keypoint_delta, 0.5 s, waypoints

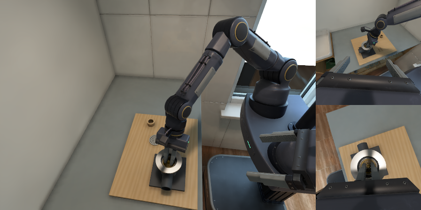R 19 623 314, -14 92 -36, -92 0 38, 14. L 223 379 198, -62 68 39, 58 5 82, 110. Camera 735, -3 71 70, 100 4 0

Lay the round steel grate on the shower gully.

R490463530534501484462501517 L500500500500500499500500499
